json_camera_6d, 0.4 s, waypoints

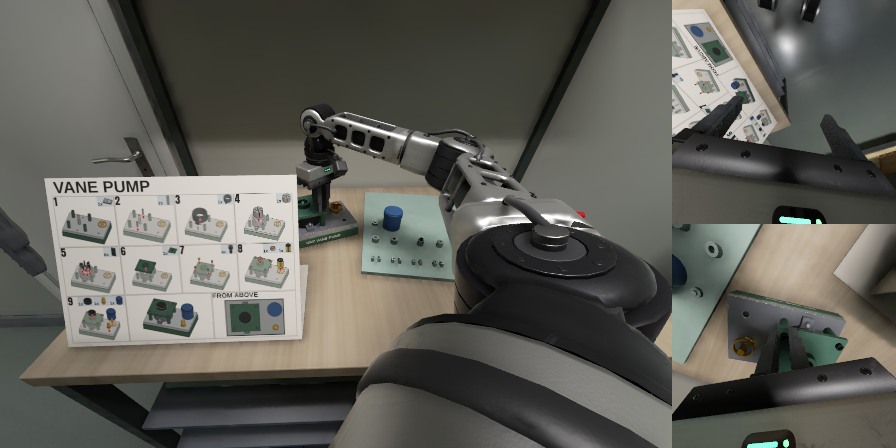R -37 -49 626, 0 81 59, -69 42 -59, 15. L -309 60 173, 0 81 59, -61 46 -64, 110. Base. Head -52 36. Camera 438, 0 -81 -59
{"right": {"position": [-0.037, -0.049, 0.626], "rotation": [0.727, 0.403, -0.557, -0.687, 0.425, -0.589], "gripper": 0.015}, "left": {"position": [-0.309, 0.060, 0.173], "rotation": [0.789, 0.362, -0.497, -0.615, 0.464, -0.638], "gripper": 0.110}, "base": [0.000, 0.000, 0.000], "head": [-0.908, 0.629]}

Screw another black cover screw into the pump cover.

{"right": {"position": [-0.037, -0.048, 0.626], "rotation": [0.729, 0.401, -0.555, -0.685, 0.427, -0.591], "gripper": 0.000}, "left": {"position": [-0.309, 0.059, 0.173], "rotation": [0.789, 0.362, -0.497, -0.615, 0.464, -0.638], "gripper": 0.110}, "base": [0.000, 0.000, 0.000], "head": [-0.907, 0.629]}
